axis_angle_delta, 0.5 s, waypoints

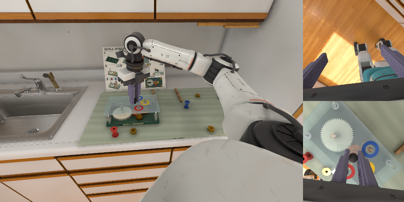R 493 -399 110, 15 -3 -99, -15 -99 0, 19. L 319 192 244, 0 0 -100, 0 -100 0, 128. Base. Head -51 35. Camera 125 -69 446, 51 -64 -57, -78 -62 0

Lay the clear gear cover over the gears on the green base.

right position: 0.0 0.0 -1.4; rotation: 0.27 -0.92 -0.27 0.4; gripper: 0.0
left position: 0.0 0.1 0.0; rotation: 0.02 -1.00 -0.05 0.2
base: 0.0 0.0 0.0
